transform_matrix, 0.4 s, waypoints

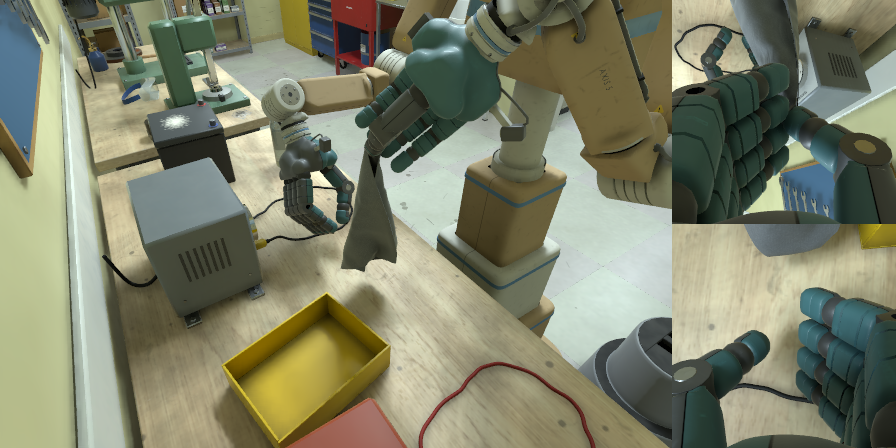R 524 -56 987, -5 57 -82, 100 9 0, 25, tips 0 -27 181, 43 24 184, 14 24 184, -14 24 184, -43 24 184. L 514 123 1247, 36 -53 -77, 90 42 14, 0, tips 0 13 181, 43 -6 184, 14 -6 184, -14 -6 184, -43 -6 184. Camera 823 552 1514, -36 -69 -63, -87 50 -6
right matrix: -0.075 0.996 -0.050 0.524 0.817 0.090 0.570 -0.056 0.572 0.002 -0.820 0.987; gripper: 0.025; thumb: 0.000 -0.027 0.181; index: 0.043 0.024 0.184; middle: 0.014 0.024 0.184; ring: -0.014 0.024 0.184; little: -0.043 0.024 0.184
left matrix: -0.250 0.897 0.365 0.514 0.737 0.420 -0.530 0.123 -0.629 0.136 -0.766 1.247; gripper: 0.000; thumb: 0.000 0.013 0.181; index: 0.043 -0.006 0.184; middle: 0.014 -0.006 0.184; ring: -0.014 -0.006 0.184; little: -0.043 -0.006 0.184

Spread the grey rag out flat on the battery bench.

right matrix: -0.075 0.996 -0.049 0.524 0.816 0.090 0.571 -0.057 0.573 0.002 -0.820 0.987; thumb: 0.000 -0.027 0.180
left matrix: -0.664 0.480 0.573 0.540 0.376 0.877 -0.299 0.128 -0.646 0.017 -0.763 1.242; thumb: 0.000 0.003 0.177; index: 0.043 -0.001 0.182; middle: 0.014 -0.001 0.182; ring: -0.014 -0.001 0.182; little: -0.043 -0.001 0.182
